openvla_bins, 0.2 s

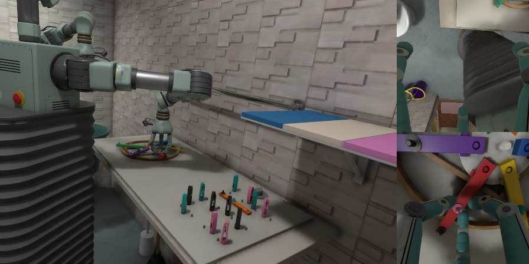R -172 86 1206, -11 96 25, 79 -7 60, 18, tips 0 -20 147, 15 9 146, -12 7 147. L -518 -247 1211, -10 96 25, 93 18 -33, 142, tips 0 82 147, 71 -41 147, -71 -41 147. Base. Camera 1279, 10 -96 -25

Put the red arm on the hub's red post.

128 127 128 128 128 128 26 128 126 129 128 129 128 127 131 129 128 128 128 128 128 128 255 128 128 128 128 128 128 128 128 128 128 128 128
